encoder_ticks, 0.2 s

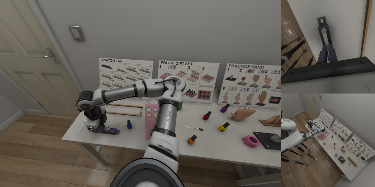R joints 18 99 -88 130 -81 86 20, 484 271 42, 0 0 -100, 100 4 0, 9. Torso joints 527. Base. Camera 253 13 545, 73 11 -67, 15 -99 0
2249,3180,1051,3531,1122,3025,2277,9,527,0,0,2048

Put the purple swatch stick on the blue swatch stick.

2248,3179,1048,3533,1119,3024,2282,0,527,0,0,2048
